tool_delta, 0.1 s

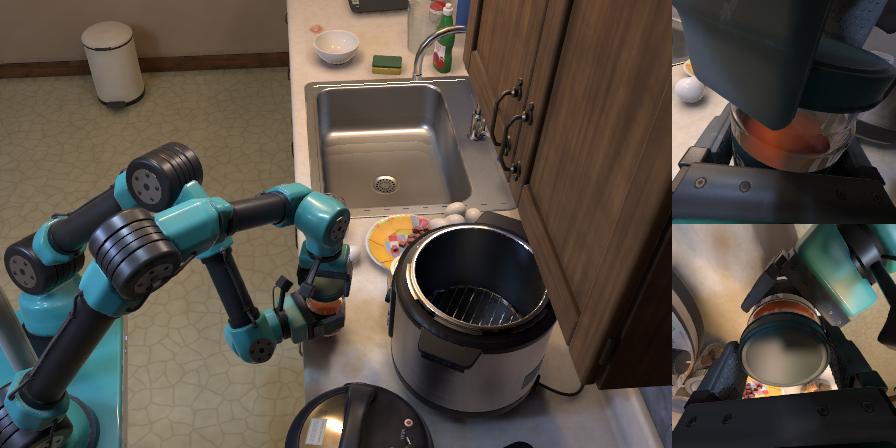R -27 1138 981, 0 100 1, -99 0 15, 81. L -20 1212 983, 90 3 44, 44 -1 -90, 82. Camera 1291, 0 70 71, 100 0 0

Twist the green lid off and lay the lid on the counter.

R501501489500500500490 L500500500500500500490
